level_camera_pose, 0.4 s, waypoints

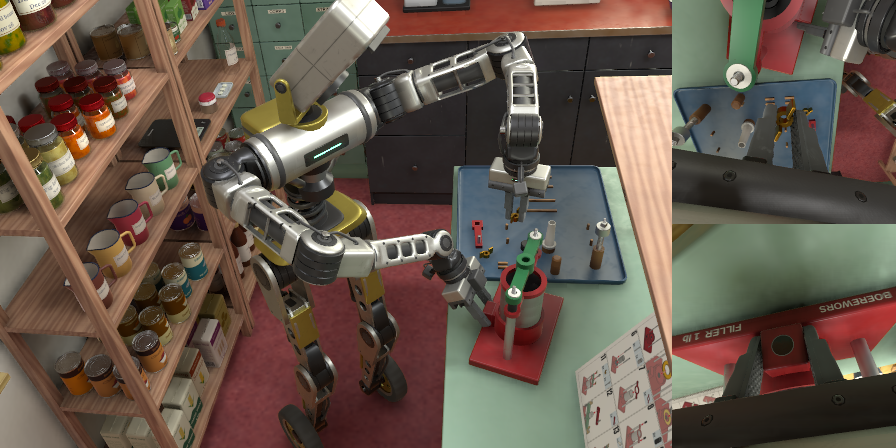R 210 1113 940, 52 82 -25, 44 0 90, 39. L 275 907 1029, 0 100 0, -90 -1 43, 16. Base. Camera 2031, -7 65 75, 99 11 0
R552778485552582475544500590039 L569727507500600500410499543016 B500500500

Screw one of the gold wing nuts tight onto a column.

R552778485552582475544500590027 L575720500500600500400500493008
